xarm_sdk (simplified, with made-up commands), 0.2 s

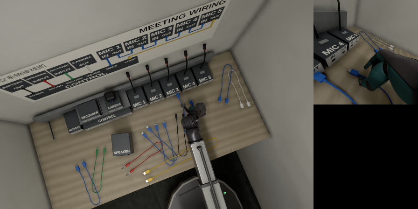R 790 -190 46, 33 3 -94, 2 -100 -3, 13, tips 15 25 122, 15 70 123, 6 36 87, -8 31 78, -18 32 70. Base. Camera 669 118 1404, 17 -7 -98, -42 -91 0
arm.set_servo_cartesian([790.3, -190.1, 45.7, -178.2, -19.4, 0.5])
arm.set_gripper_position(122)
arm.move_thumb(14.9, 24.7, 121.9)
arm.move_index(15.2, 69.8, 122.8)
arm.move_middle(6.1, 36.3, 86.9)
arm.move_ring(-8.3, 31.4, 78.0)
arm.move_little(-18.1, 32.2, 70.0)
base.move(0.0, 0.0, 0.0)

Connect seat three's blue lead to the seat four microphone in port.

arm.set_servo_cartesian([791.5, -193.7, 45.0, -178.7, -19.9, 2.9])
arm.set_gripper_position(117)
arm.move_thumb(14.7, 25.1, 121.7)
arm.move_index(15.1, 69.8, 122.8)
arm.move_middle(5.8, 35.6, 86.2)
arm.move_ring(-8.3, 31.2, 77.2)
arm.move_little(-17.8, 32.4, 70.3)
